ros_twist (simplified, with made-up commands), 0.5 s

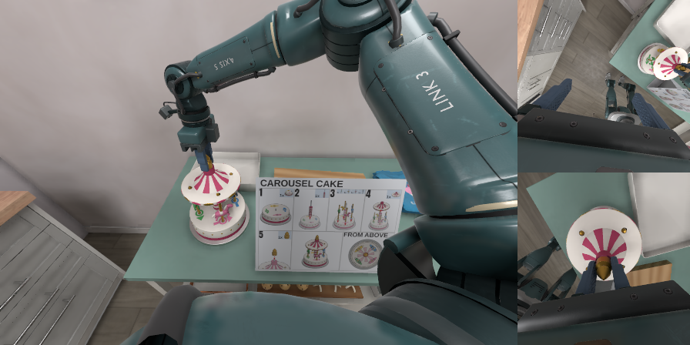R 513 -39 261, 0 0 -100, 87 -48 0, 26. L 457 316 538, 0 0 -100, 0 -100 0, 110. Base. Head -22 41. Camera 107 -31 556, 70 -28 -66, -37 -93 0

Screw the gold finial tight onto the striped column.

right_twist: {linear: {x: -0.001, y: -0.001, z: 0.006}, angular: {x: 0.00, y: 0.00, z: 0.60}}
right_gripper: {position: 0.036}
left_twist: {linear: {x: 0.000, y: 0.000, z: 0.000}, angular: {x: 0.00, y: 0.00, z: 0.00}}
left_gripper: {position: 0.110}
cmd_vel: {linear: {x: 0.000, y: 0.000}, angular: {z: 0.000}}
head: {pan: 0.00, tilt: 0.00}
